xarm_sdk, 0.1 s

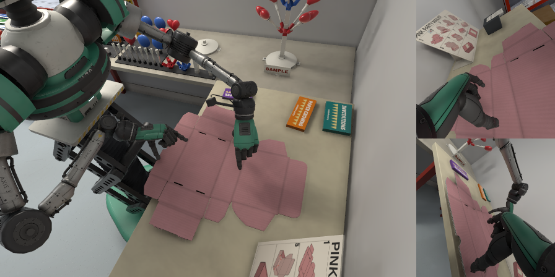R 298 10 86, 46 -6 -88, 67 68 30, 71, tips 15 -12 123, 15 104 124, 6 43 74, -10 40 66, -22 39 60. L 523 66 67, -6 -1 -100, -38 93 1, 57, tips 15 2 124, 15 -96 125, 6 -43 74, -10 -40 66, -21 -39 60. Base. Camera 670 -374 773, -30 53 -79, 92 37 -11
right.set_servo_cartesian([297.7, 10.3, 86.3, 161.2, 20.9, 128.4])
right.set_gripper_position(630)
right.move_thumb(14.7, -12.3, 122.7)
right.move_index(15.0, 104.2, 124.2)
right.move_middle(6.3, 43.5, 74.3)
right.move_ring(-9.9, 40.0, 66.0)
right.move_little(-21.6, 39.1, 59.9)
left.set_servo_cartesian([523.5, 66.5, 67.0, 179.3, -3.7, -157.7])
left.set_gripper_position(501)
left.move_thumb(15.1, 2.1, 124.3)
left.move_index(15.3, -95.7, 125.2)
left.move_middle(6.3, -43.4, 74.2)
left.move_ring(-9.7, -40.5, 66.2)
left.move_little(-21.4, -39.3, 60.0)
base.move(0.0, 0.0, 0.0)

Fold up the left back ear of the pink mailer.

right.set_servo_cartesian([310.4, 23.5, 83.2, 164.5, 24.8, 138.2])
right.set_gripper_position(631)
right.move_thumb(14.7, -12.7, 123.4)
right.move_index(14.8, 106.1, 124.1)
right.move_middle(6.3, 43.5, 74.2)
right.move_ring(-9.9, 40.0, 66.1)
right.move_little(-21.4, 39.1, 60.0)
left.set_servo_cartesian([534.1, 84.3, 73.7, 178.5, -5.7, -148.7])
left.set_gripper_position(499)
left.move_thumb(15.3, 2.0, 124.5)
left.move_index(15.5, -95.5, 125.6)
left.move_middle(6.3, -43.4, 74.3)
left.move_ring(-9.7, -40.5, 66.3)
left.move_little(-21.2, -39.3, 60.0)
base.move(0.1, 0.2, 0.0)
